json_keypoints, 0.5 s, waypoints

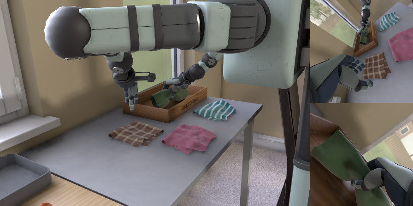R 577 -351 791, 34 -2 -94, 94 1 34, 17, tips 14 21 106, 18 51 106, 3 50 105, -11 47 103. L 428 94 912, 5 -8 -100, -54 84 -9, 40, tips 12 -13 104, 18 -66 105, 3 -65 106, -10 -66 102. Base. Camera -142 781 1223, 54 -77 -33, -83 -56 -4
{"right": {"points": [536.3, -348.9, 903.5, 560.2, -351.0, 784.5, 594.7, -350.8, 797.1], "thumb": [13.5, 21.2, 105.6], "index": [17.7, 51.1, 105.8], "middle": [3.5, 49.9, 104.9], "ring": [-11.4, 47.2, 103.1]}, "left": {"points": [422.2, 103.8, 1031.6, 411.7, 119.5, 909.3, 443.8, 69.2, 914.8], "thumb": [12.1, -13.1, 104.5], "index": [17.6, -65.7, 105.1], "middle": [3.4, -65.4, 105.6], "ring": [-10.4, -66.2, 102.2]}, "base": [0.0, 0.0, 0.000]}

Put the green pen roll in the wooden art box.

{"right": {"points": [517.7, -350.1, 896.5, 535.8, -351.9, 777.4, 557.0, -351.9, 782.6], "thumb": [13.2, 35.3, 102.3], "index": [17.3, 43.3, 103.4], "middle": [3.9, 48.3, 104.3], "ring": [-10.5, 44.5, 102.0]}, "left": {"points": [422.1, 103.9, 1031.5, 411.6, 119.5, 909.3, 443.7, 69.2, 914.8], "thumb": [12.2, -12.9, 104.5], "index": [17.5, -65.8, 105.1], "middle": [3.4, -65.5, 105.5], "ring": [-10.4, -66.6, 102.2]}, "base": [0.1, -0.2, 0.000]}
